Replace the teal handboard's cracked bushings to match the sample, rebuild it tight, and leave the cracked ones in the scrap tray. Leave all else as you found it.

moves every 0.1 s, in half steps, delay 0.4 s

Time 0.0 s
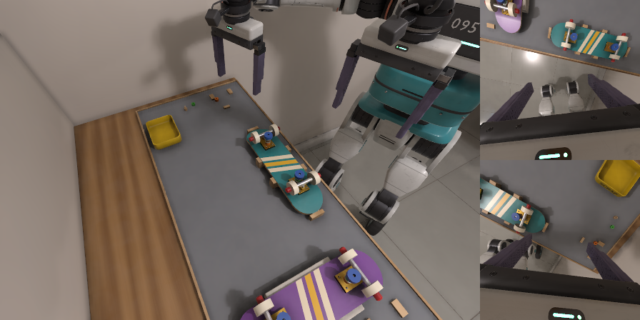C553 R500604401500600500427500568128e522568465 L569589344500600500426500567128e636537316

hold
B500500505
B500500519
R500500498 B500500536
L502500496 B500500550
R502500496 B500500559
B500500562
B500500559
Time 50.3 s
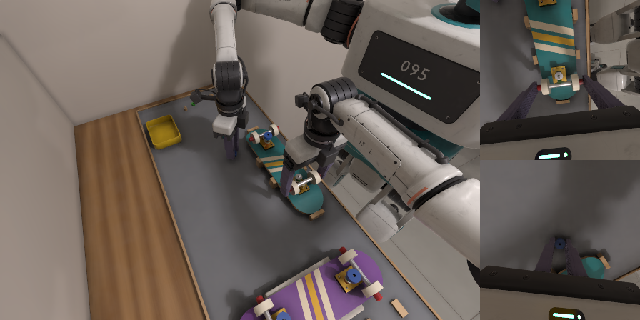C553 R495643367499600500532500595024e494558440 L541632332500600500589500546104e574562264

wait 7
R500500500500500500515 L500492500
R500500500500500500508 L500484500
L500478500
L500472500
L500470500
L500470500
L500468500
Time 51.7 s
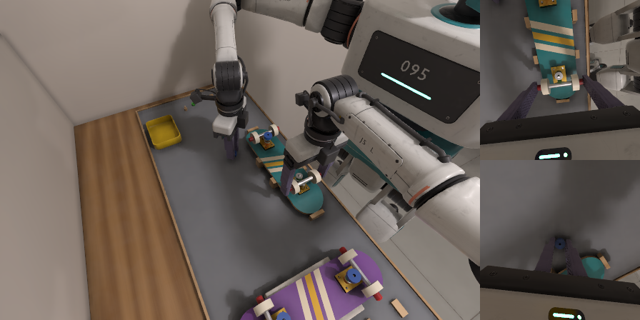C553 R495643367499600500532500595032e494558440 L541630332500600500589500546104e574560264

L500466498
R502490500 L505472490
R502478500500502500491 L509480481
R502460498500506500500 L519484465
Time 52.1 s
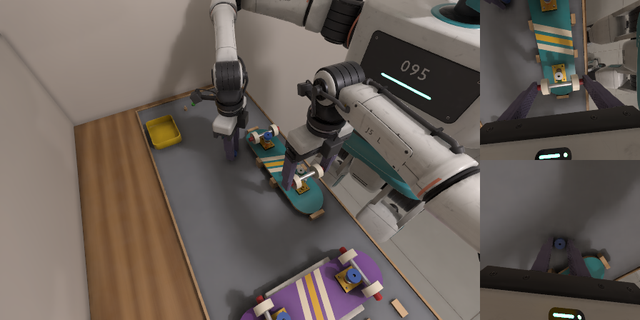C553 R495643367499600500532500595032e494558440 L541623332500600500589500546104e574557264

R506442496500512498500e504476500 L526484448
R519428485500520500500e502464494 L531486434
R534422474500526500500 L535486428500502500500
R549430465500528500500 L537488426
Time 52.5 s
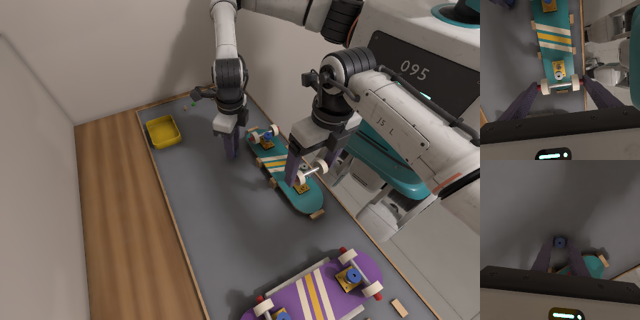C553 R495640367499600500533500594028e495556440 L542618328500600500589500546104e578555260

R561442456500530500500 L537490424e569494455
R570456449500530498500 L535492424
R576468445500528498500 L535492424
R578480443500528498500e498458418 L535496426498502498500
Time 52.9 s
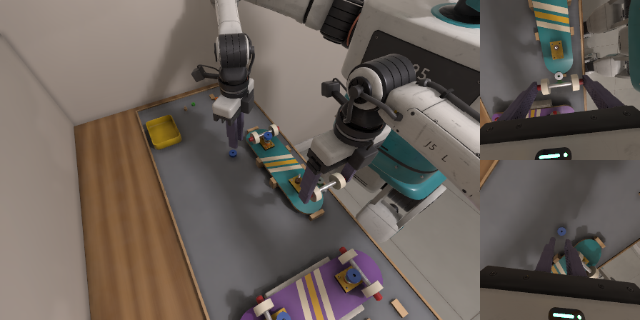C553 R500624363499600499548501588023e495548436 L550614314499600501589500545104e591555248

R578490443500530498500 L535500430
R578500443500530500500 L530504440
R578512445498528500500 L523508454
R566524453498528498500 L514510471
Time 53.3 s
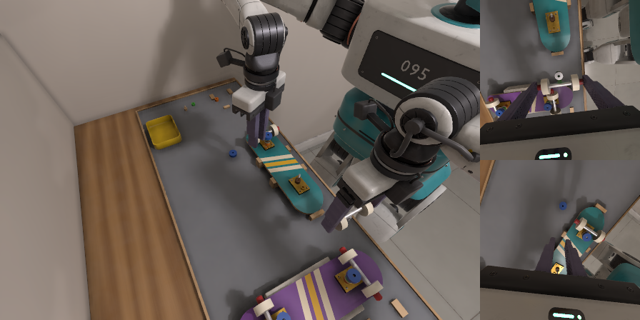C553 R516615351499600500566500575023e494539420 L558613297500600501589500545104e609556239

R549532465498528498500e512494437 L505510484
R527530480498524498500 L500506494
R511522491498516500500
R502512498498508500500
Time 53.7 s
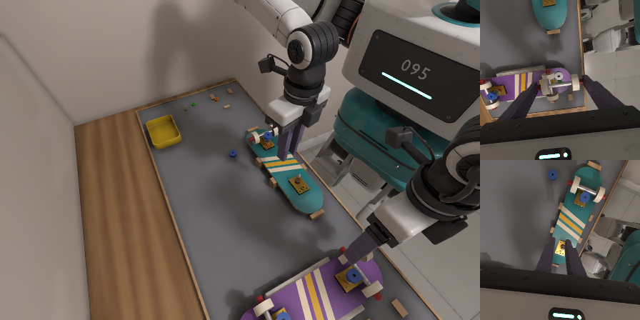C553 R534616339499600500581501558023e496534400 L564614285500600500590500544104e620558236

hold
R500500500
hold
hold
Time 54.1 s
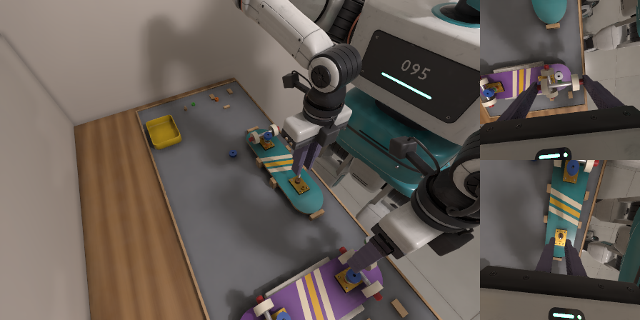C553 R539622336499600500589501545023e497534394 L564615284500600500590500545104e621559236

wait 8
R500508500
R500518500
R502530500
R504540502
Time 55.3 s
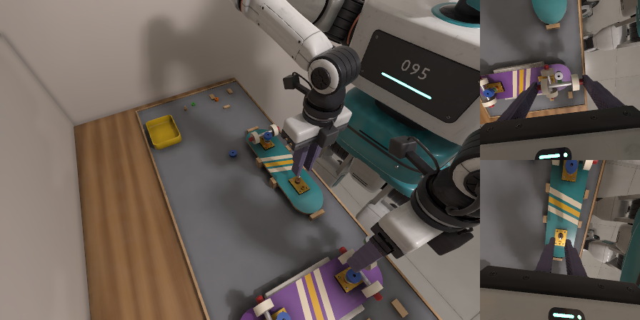C553 R539622335500600500590501544023e497534394 L564615284500600500590500544104e621559236

R502542502
R500540502
R500530500
R500518500
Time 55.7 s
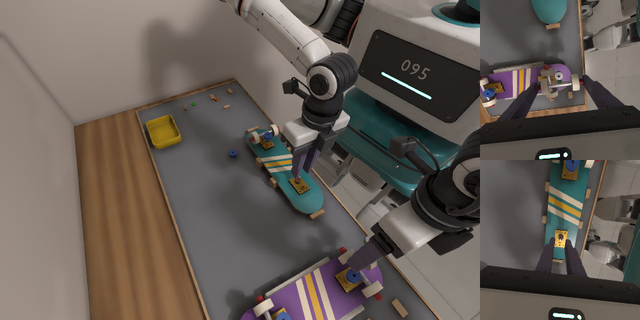C553 R539627335500600500590500544023e496537392 L564615284500600500590500544104e621559236

R500508500
hold
hold
R500500500500500500477
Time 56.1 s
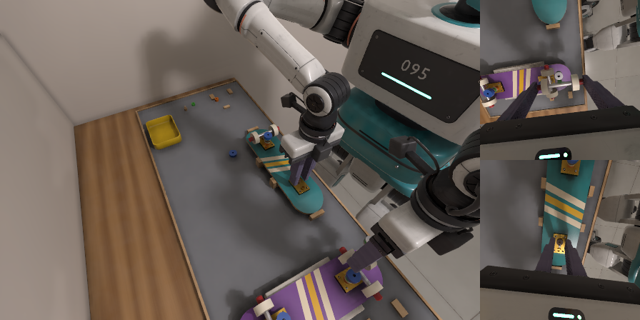C553 R539634336500600500590500544023e495541390 L564615284500600500590500544104e621559236

hold
hold
hold
hold
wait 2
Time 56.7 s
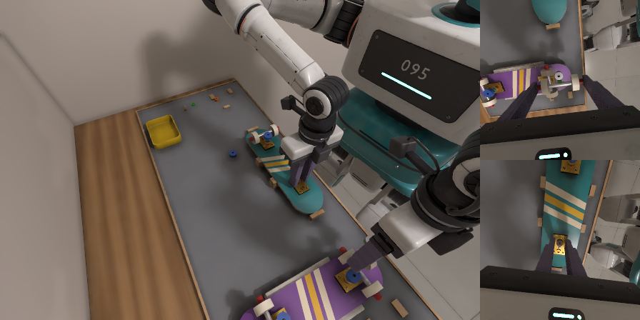C553 R539635336500600500590500544023e495541390 L564615284500600500590500544104e621559236

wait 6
R500488500
R500476500
R500464500
R500456500e507474513
R500454500e509472513
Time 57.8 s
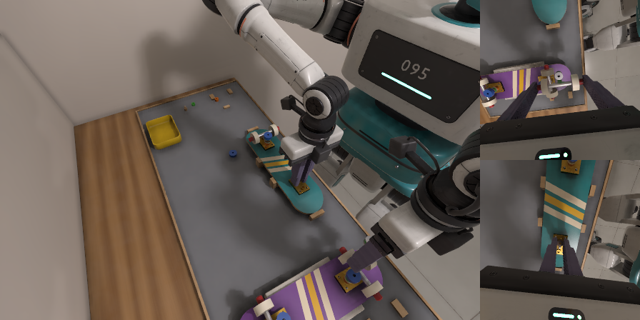C553 R539635336500600500590500544014e495541391 L564615284500600500590500545104e621559236

R496458502
R479472511
R460488521
R438496532 L500500500500502500500
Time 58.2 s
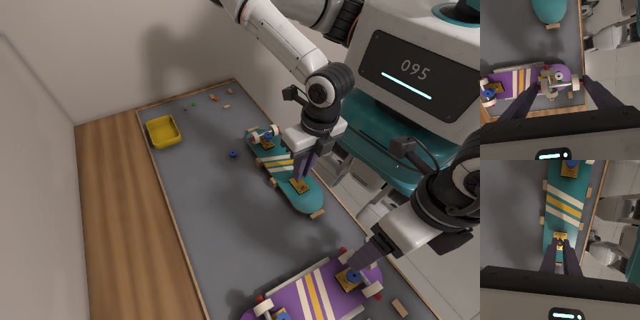C553 R539626336499600500590501544014e496536393 L565615284500600500590500544104e621559236

R419500540
R408502548
R406502550e498518582
R406502550
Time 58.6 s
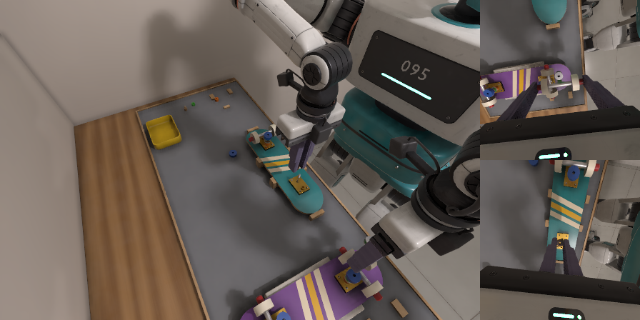C553 R533621339500600500590500545014e495536404 L564615284500600500590500544104e621559236

R406502548
R404506549
R404506547
R406506548
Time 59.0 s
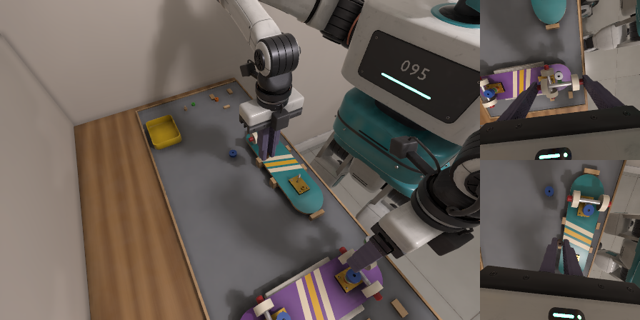C553 R513621349500600499590500545014e493541423 L565615284500600500590500544104e621559235

R406506550e510512535
R406508550
R406508548
R406508548
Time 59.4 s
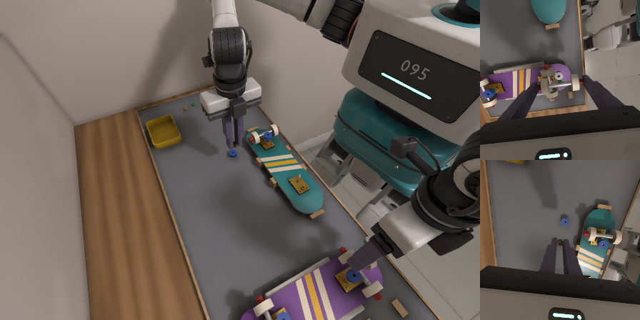C553 R492622360500600499590500545014e495547436 L565615284500600500590500544104e621559235

R404508547
R406512548
R408514548
R417514542502500502500e493500483
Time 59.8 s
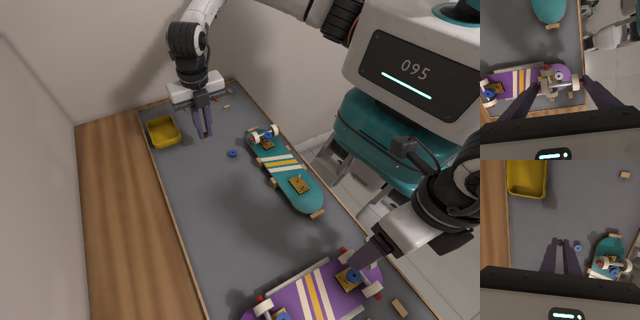C553 R471624370500600499590500545014e496550441 L565615284500600500590500544104e621559235

R429514533e491500479
R452514521
R473514512
hold
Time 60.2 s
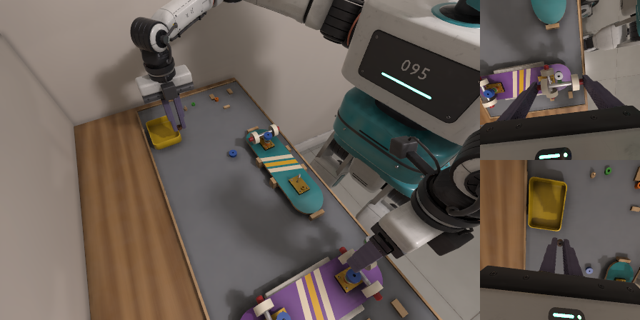C553 R450627381501600499590500544014e495552440 L565615284500600500590500544104e621559235

R498502500
hold
R500500500
hold
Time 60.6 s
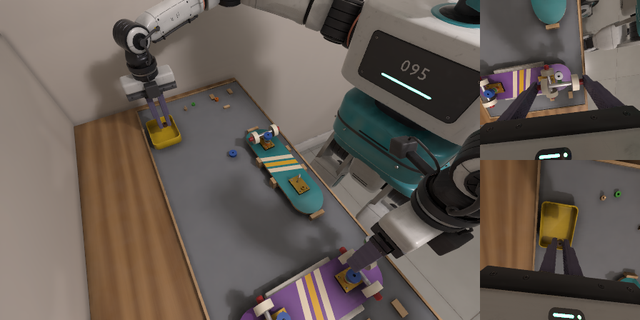C553 R441630386500600500590500544014e494553438 L565615284500600500590500544104e621559236

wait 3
R500508498
R498516498
R496530498
R496542496
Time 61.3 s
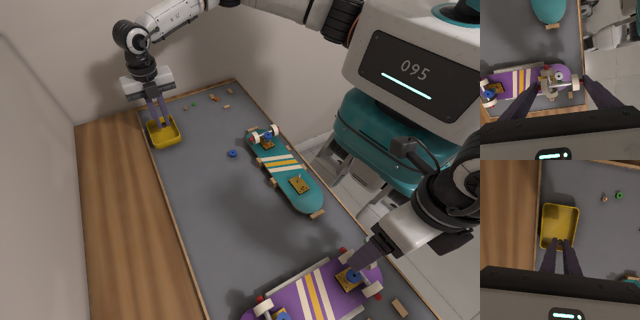C553 R441630385500600500590500544014e494553438 L565615284500600500590500544104e621559235

R498546498
R498540500
R500528500
R502518500
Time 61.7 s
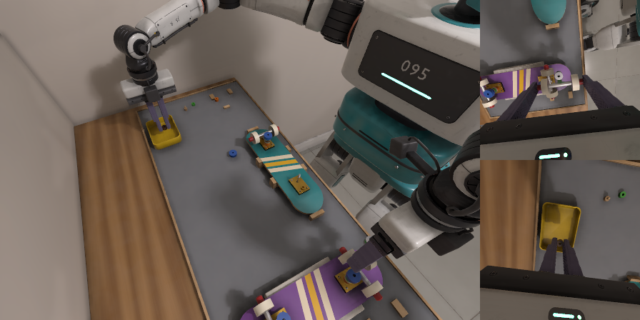C553 R440635385500600500590500544014e493556436 L565615284500600500590500544104e621559235

hold
hold
hold
hold
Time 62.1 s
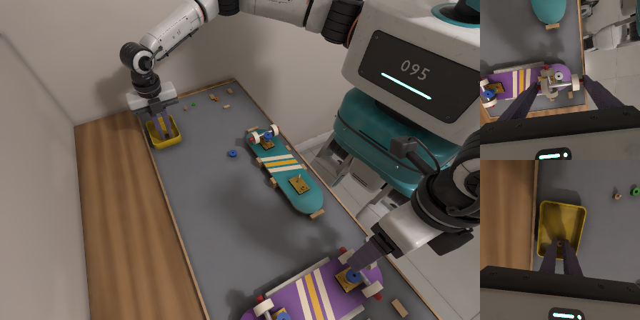C553 R440643385500600500590500544014e493558436 L565615284500600500590500544104e621559235

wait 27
R500500500500500498514
R500500500500500498509
hold
hold
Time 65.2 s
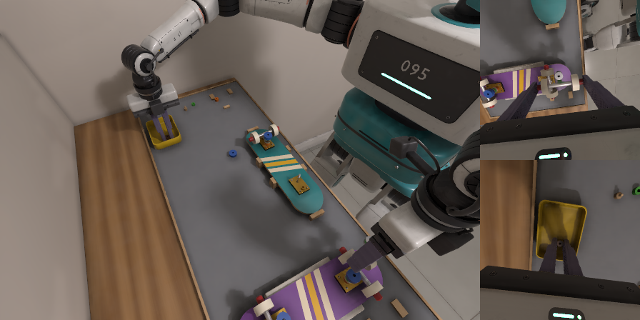C553 R440643385500600500590500544014e493558436 L565615284500600500590500544104e621559235

hold
R500492500
R500480500500500500504
R500464500
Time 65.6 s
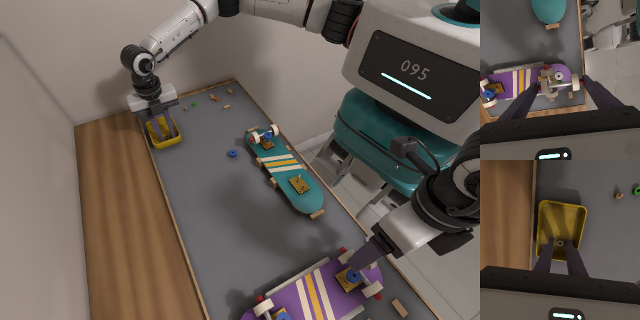C553 R440643385500600500590500544023e493558435 L565615284500600500590500544104e621559235

R502456502500496500500
R511464515500492500500
R526480534500488500500
R542488555500486500500
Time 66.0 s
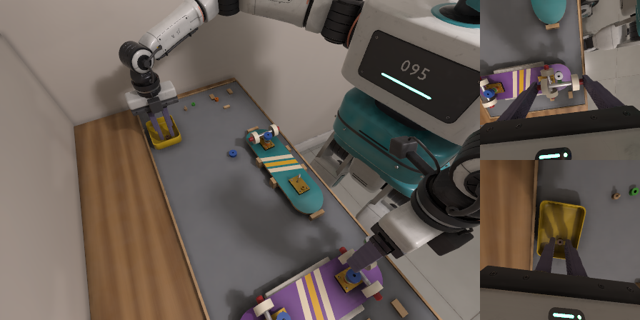C553 R440639385500600500590500544023e493557436 L565615284500600500590500544104e621559235

R555490572500488500500
R562492581500488498500
R564494585500486498500
R564496585500486498500
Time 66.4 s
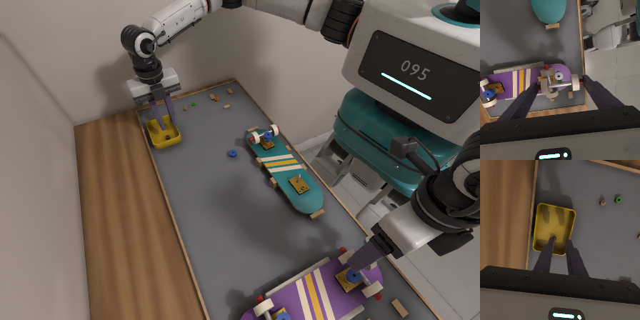C553 R446633392500600500586500552027e497556446 L565615284500600500590500544104e621559235

R566498585502488498500
R566502585502488498500
R564504585500488498500e582548556
R561506578500488498500e581554546
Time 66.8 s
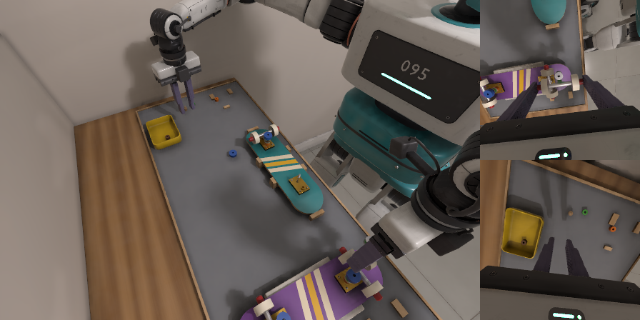C553 R459631410499600499580501560027e511562466 L565615284500600500590500544104e621559235

R553510568502488498500
R537516549502488498500
R520516527502492498500
R507510513502496498500
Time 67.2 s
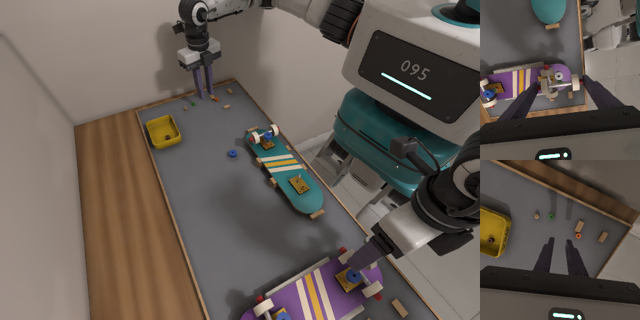C553 R473632428499600499574501567027e530573479 L565615284500600500590500544104e621559235

R502504504
hold
hold
hold
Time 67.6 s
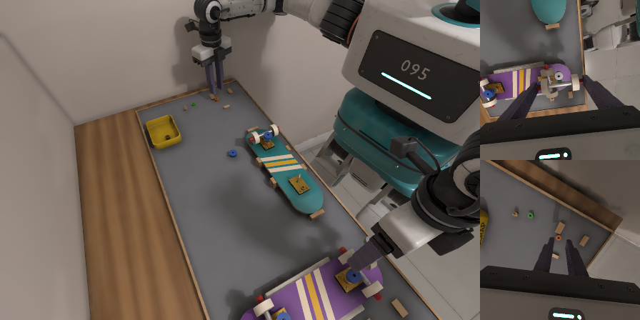C553 R479635436499600500569500572027e537577482 L565615284500600500590500544104e621559235

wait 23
R500508498
R498520494
R499532492
R499540492
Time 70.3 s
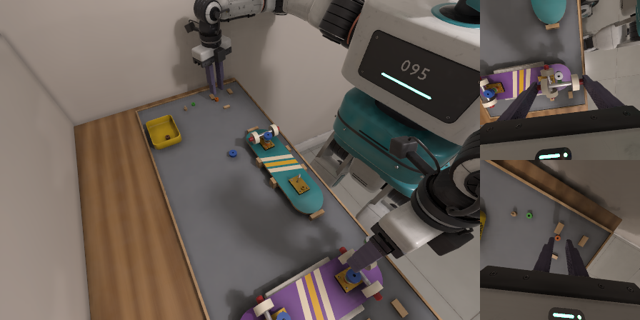C553 R479635436500600500569500572027e537577482 L565615284500600500590500544104e621559235

R498532494498500500500
R500520498
R500510500
hold
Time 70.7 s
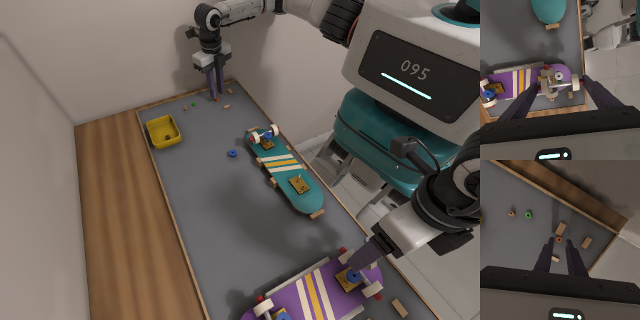C553 R478642434500600501569500572027e536576482 L565615284500600500590500544104e621559235

hold
R502500500500500500473
hold
R500500500
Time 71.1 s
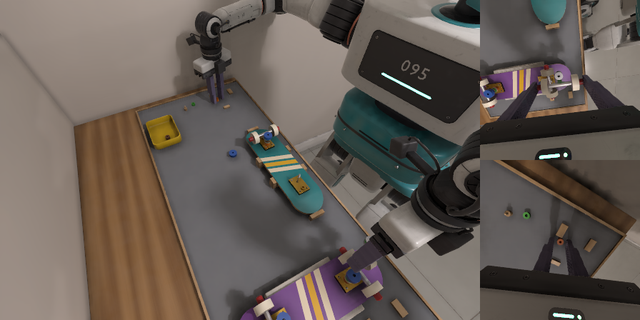C553 R478644434500600500569500572027e536576482 L565615284500600500590500544104e621559235

hold
hold
hold
hold
hold
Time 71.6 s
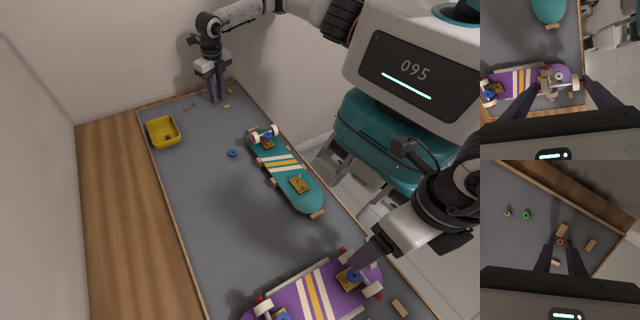C553 R478644434500600500569500572013e536576482 L565615284500600500590500544104e621559235

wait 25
R500490500
R500478500e502508500
R500466500500502500500
R502460496
R514460477500504500500
R525464458500508500500
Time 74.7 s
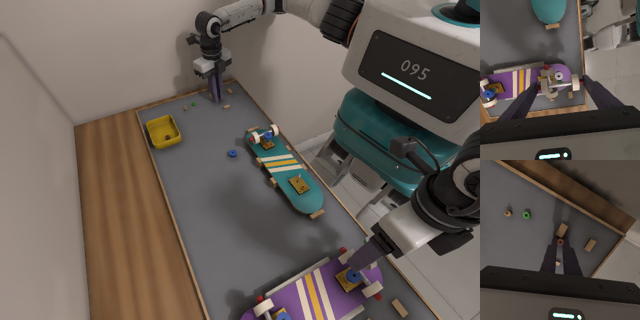C553 R478643434500600500569500572013e537576482 L565615284500600500590500544104e621559235

R536468438500508498500
R545472425500508498500
R550474417500508500500
R552476415498508500500
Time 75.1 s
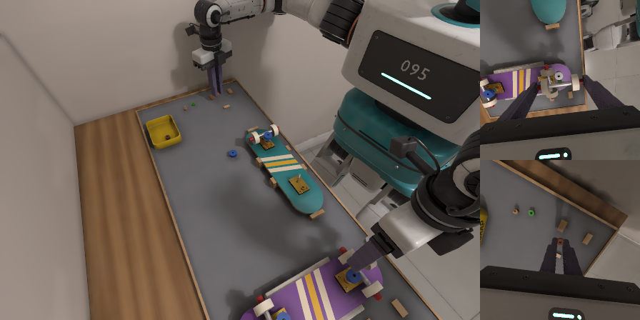C553 R480634430499600500571501570013e535576481 L565615284500600500590500544104e621559235

R552480415498506498500
R552482415498506498500
R552482413498508498500
R552484413498508498500e436452441
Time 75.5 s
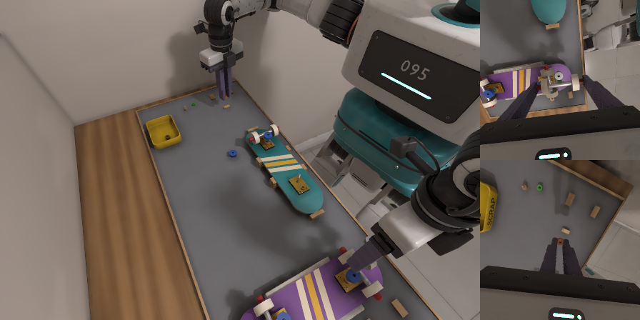C553 R491628414499600501576500565013e527570477 L565615284500600500590500544104e621559236

R552484413498508500500e437440433
R550484413498508500500e439440426
R552486411498508498500e440446412
R552488411498506498500e449442404
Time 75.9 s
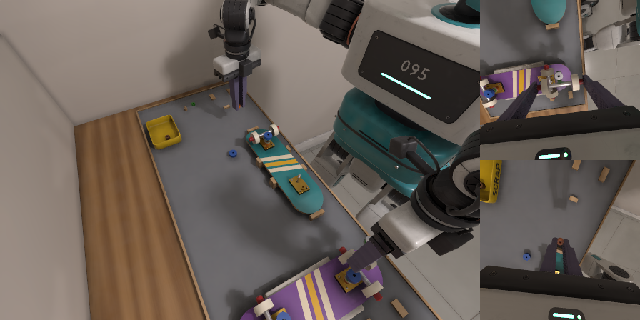C553 R503624395500600501579500561013e512561467 L565615284500600500590500544104e621559236

R552490411496506500500
R552488411496508500500
R553490409498508498500
R551492409498508498500
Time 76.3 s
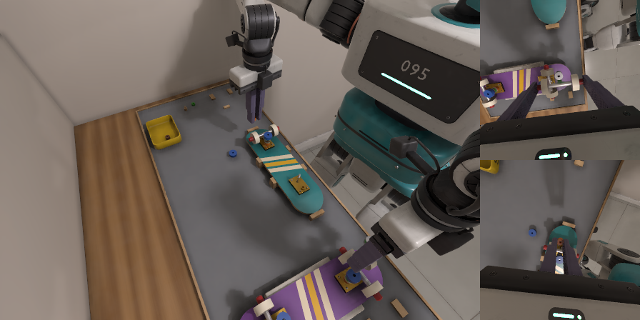C553 R514621377500600501583500556013e499547446 L564615284500600500590500544104e621559236

R551494409496508498500e498466388
R550496413496508500500
R546498421498506500500
R539502435498506500500
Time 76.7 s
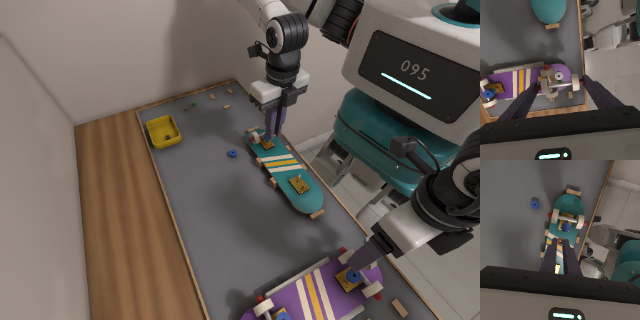C553 R526619357500600501586500551013e494538420 L565615284500600500590500544104e621559236

R525506454498506500500
R514508473498504498500
R505506488498502498500
hold
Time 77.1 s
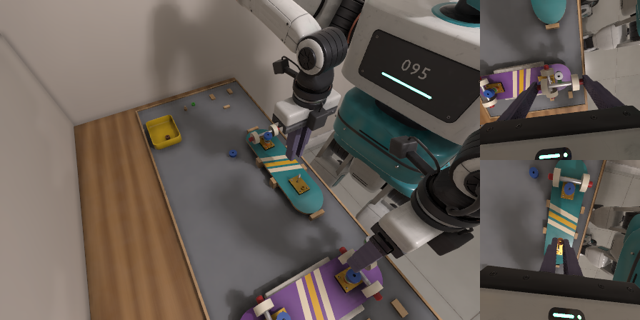C553 R537618340500600501589500547013e496533398 L565615284500600500590500544104e621559236

hold
hold
hold
hold
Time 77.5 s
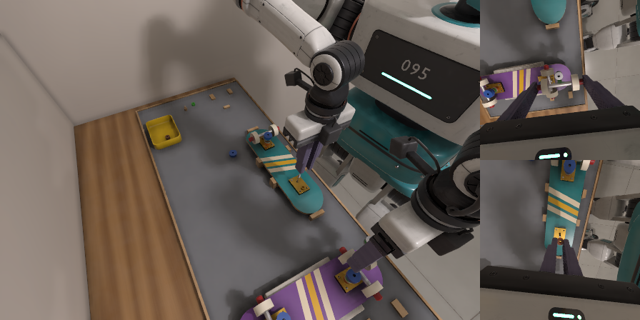C553 R540619335500600500590499544013e497534394 L565615284500600500590500544104e621559235

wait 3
R500508500
R500518500
R500528500
R500532500
R500526500
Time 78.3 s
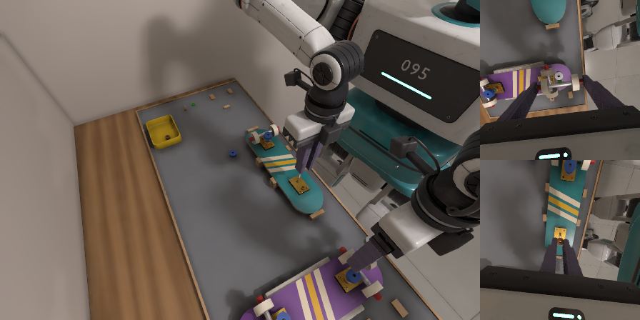C553 R540620335500600500590500544013e497534394 L565615284500600500590500544104e621559235

R500516500
R500518500e502500494
R500522500e500502494
R500528500
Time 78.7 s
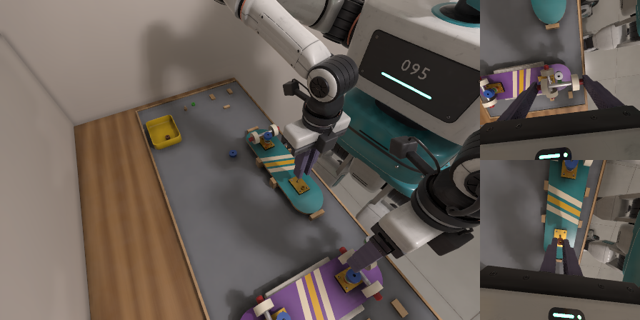C553 R540626335500600500590500544013e496537392 L565615284500600500590500544104e621559235

R500532500
R500526500498500502500
R500518500
hold
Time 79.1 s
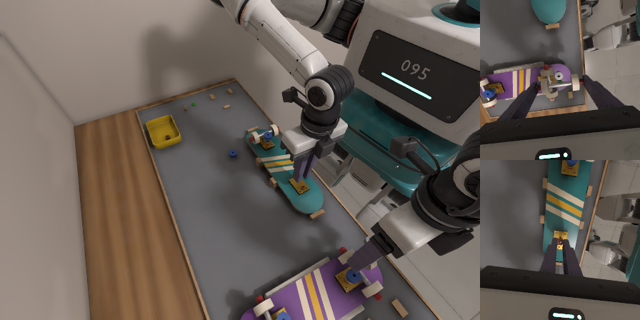C553 R540631335500600500590499544013e496539391 L565615284500600500590500544104e621559235

R500502500
hold
hold
hold
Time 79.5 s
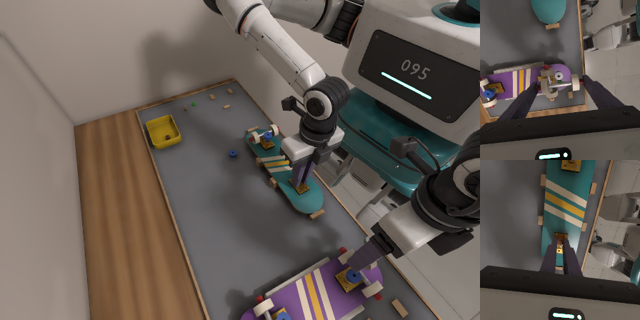C553 R540635335500600499590501544013e495541390 L565615284500600500590500544104e621559235

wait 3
R500500500500500500514
R500500500500500500510
hold
hold
R500496500
R500486500
R500470500
R500452500
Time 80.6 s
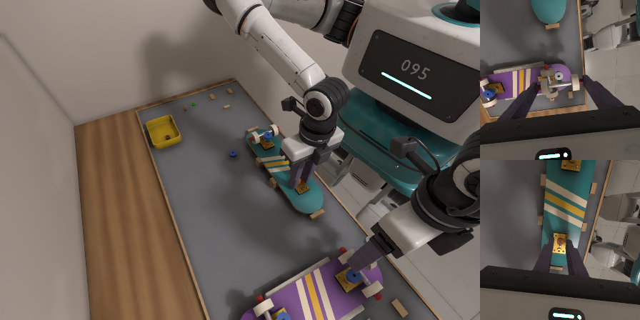C553 R540635335500600499590501544027e495541390 L565615284500600500590500544104e621559235

R498442504502498498514 L498500504
R491440507502492500500 L495498510
R477446516500484500500 L490498521
R456454533500476500500 L483498537
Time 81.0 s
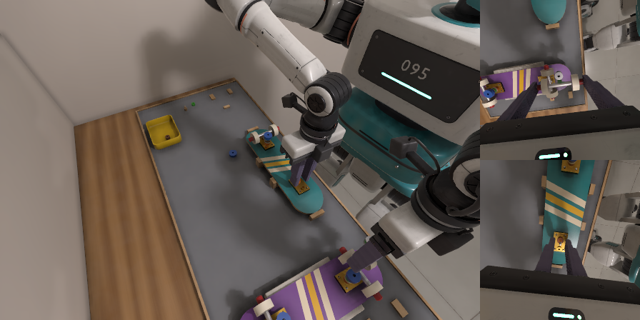C553 R540630335500600499590501544023e496538392 L565615284500600500590500544104e621559235

R434468547500472500500 L474498552
R424482555502472500500e492514592 L467498566
R422494557502472500500e496522590 L465500576
R422504557502472500500e498530586 L464500578
